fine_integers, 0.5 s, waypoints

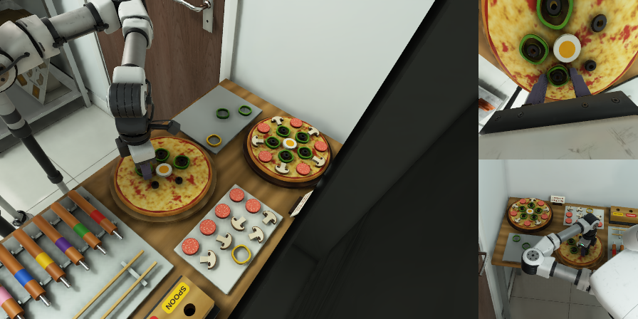R 557 -148 44, -1 0 -100, 35 -94 -1, 45. Base. Camera 669 -612 674, 17 59 -79, 98 -14 11
55712,-14767,4389,-30872,-5539,76,4490,0,0,0

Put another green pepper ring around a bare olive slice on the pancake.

55896,-14499,5893,-30849,-5675,69,5006,7,6,0
